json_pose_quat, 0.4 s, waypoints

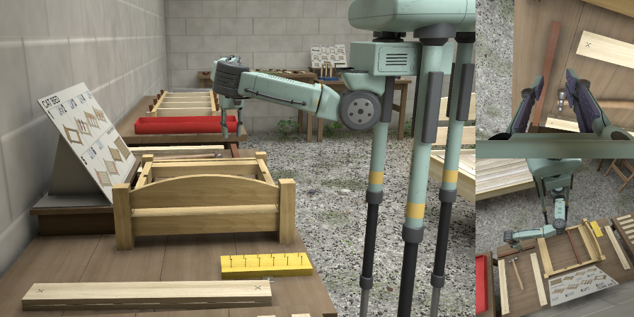R 545 -454 136, -1 1 -100, 97 23 0, 40. Base. Camera 639 1213 489, -7 -96 -26, -100 7 -1
{"arm": {"position": [0.545, -0.454, 0.136], "rotation": [0.007, -0.619, -0.786, -0.003], "gripper": 0.040}, "base": [0.000, 0.000, 0.000]}

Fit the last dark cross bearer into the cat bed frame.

{"arm": {"position": [0.531, -0.519, 0.110], "rotation": [0.003, -0.699, -0.715, -0.002]}}
